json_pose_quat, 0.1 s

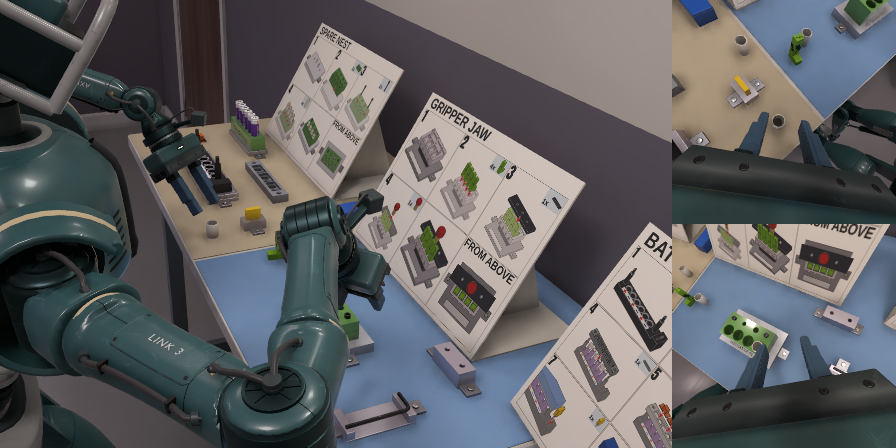R 430 -157 127, 48 39 -78, 64 -77 1, 45. L 335 309 69, 38 -46 -80, -78 -63 0, 42. Base. Camera 39 -939 692, 36 81 -46, 92 -40 3
{"right": {"position": [0.430, -0.157, 0.127], "rotation": [0.108, -0.888, -0.320, -0.311], "gripper": 0.045}, "left": {"position": [0.335, 0.309, 0.069], "rotation": [0.132, 0.857, -0.409, 0.284], "gripper": 0.042}, "base": [0.000, 0.000, 0.000]}

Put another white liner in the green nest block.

{"right": {"position": [0.430, -0.157, 0.126]}, "left": {"position": [0.344, 0.305, 0.056], "gripper": 0.033}}
